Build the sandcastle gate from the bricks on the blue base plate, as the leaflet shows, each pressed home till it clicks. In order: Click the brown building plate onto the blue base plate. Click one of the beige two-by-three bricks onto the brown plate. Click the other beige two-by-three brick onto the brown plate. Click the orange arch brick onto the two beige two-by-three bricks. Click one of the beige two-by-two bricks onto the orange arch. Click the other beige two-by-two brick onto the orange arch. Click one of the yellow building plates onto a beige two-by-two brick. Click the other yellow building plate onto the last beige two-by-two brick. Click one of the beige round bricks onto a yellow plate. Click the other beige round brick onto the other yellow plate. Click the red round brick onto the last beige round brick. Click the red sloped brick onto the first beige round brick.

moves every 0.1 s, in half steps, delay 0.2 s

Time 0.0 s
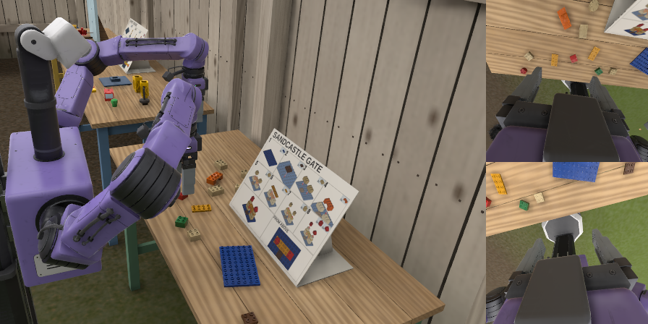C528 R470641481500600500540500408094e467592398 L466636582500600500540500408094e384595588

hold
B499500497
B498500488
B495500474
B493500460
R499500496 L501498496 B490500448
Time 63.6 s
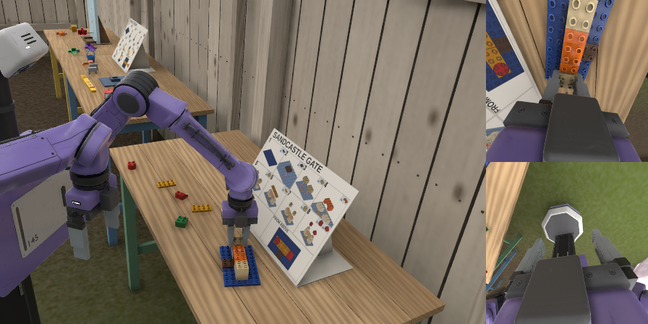C528 R436641421500600500472500404094e380592359 L507696494500600500401500487031e440591501

L500524500
hold
hold
hold
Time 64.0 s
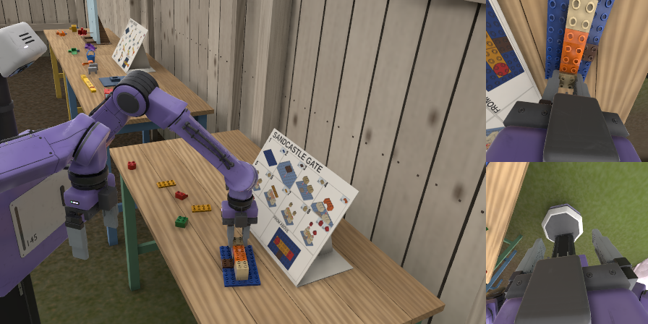C528 R436641421500600500472500404094e380592359 L507696494501600499401500487031e441591501

L500512500
L500502500
L500494500
L500488500
hold
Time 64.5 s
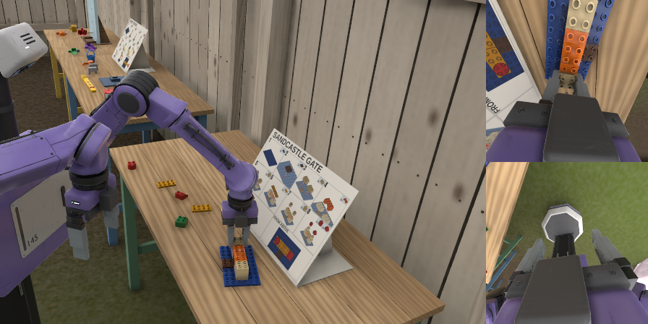C528 R436641421500600500472500404094e380592359 L507696494500600499401500487031e440591501

L500490500
hold
hold
hold
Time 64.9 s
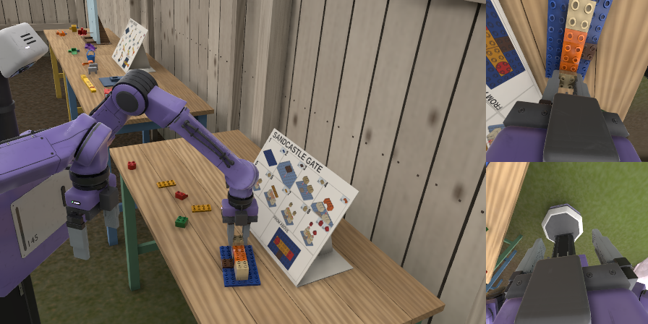C528 R436641421500600500472500404094e380592359 L507694494500600500401500487031e440591501

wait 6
L500504500
L500506500
L500508500
L500506500
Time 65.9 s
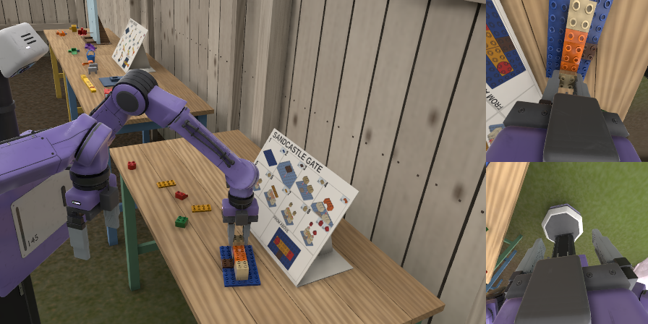C528 R436641421500600500472500404094e380592359 L507695494500600500401500487031e440591501

L497506501
hold
L498504499
L500504500
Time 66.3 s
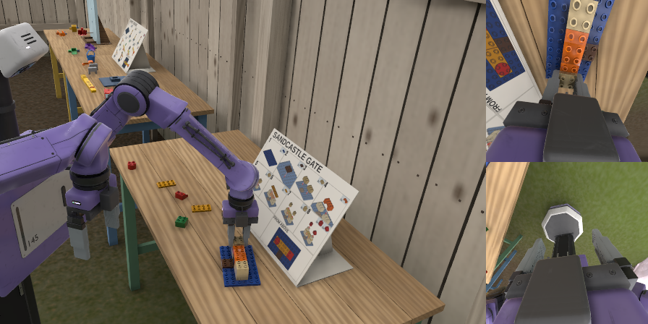C528 R436641421500600500472500404094e380592359 L508696494500600500401500487031e440591501

L500510500
L500514500
L500520500
L500524500
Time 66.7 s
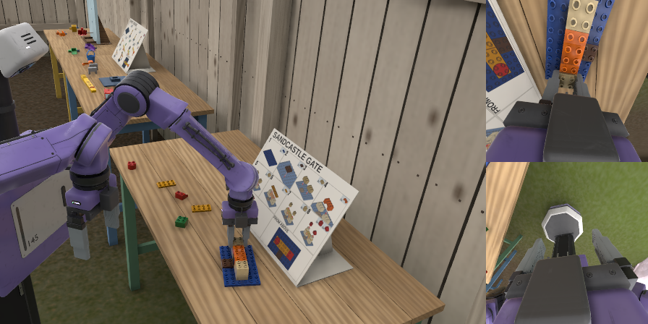C528 R436641421500600500472500404094e380592359 L507697494500600499401500487031e441591501

L500522500
hold
hold
L500510500
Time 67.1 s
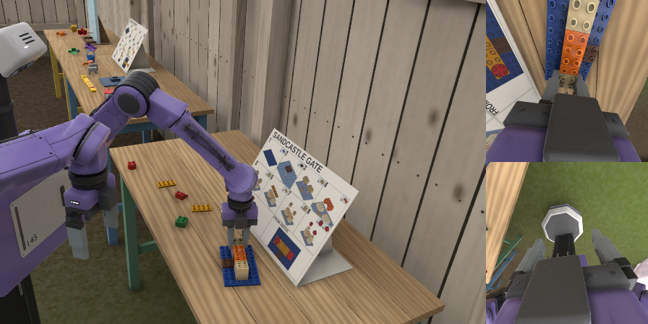C528 R436641421500600500472500404094e380592359 L507697494501600500401500487031e441592501

L499502502499500502518e496500492
L499500502e496500492
Le498500495
hold
L500494500
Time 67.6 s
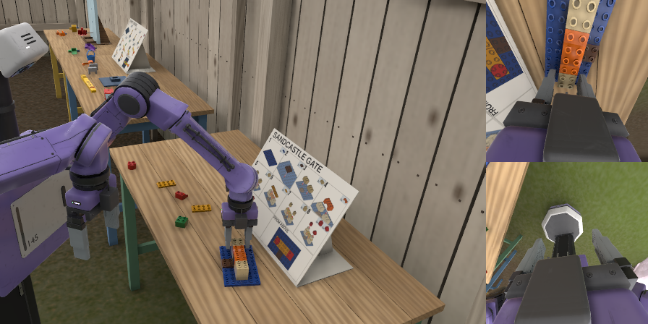C528 R437641421500600500472500404094e380592359 L507698494500600499401500487049e441592500

L500478500
L500462500500496500500
L494458511500488500500
L487466523502476501500
